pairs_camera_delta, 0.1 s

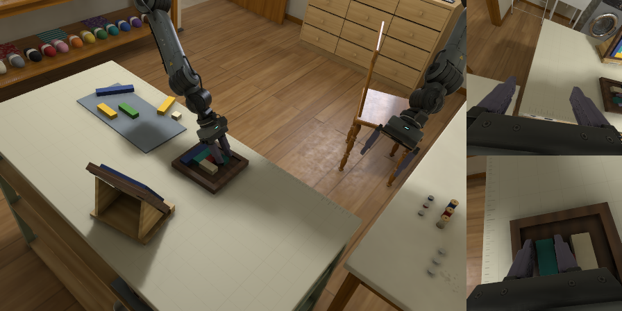R -33 3 1311, 38 87 32, -61 50 -61, 36. L 406 16 1054, -60 80 0, -76 -57 31, 94. Base. Camera 939, 10 -73 -68

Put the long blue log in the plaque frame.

R: position x=-3 y=-17 z=-13 rotation rx=-0.1 ry=+0.6 rz=+0.5 | L: position x=+0 y=+0 z=+0 | base forward=+0 left=+0 turn_left=+0.0
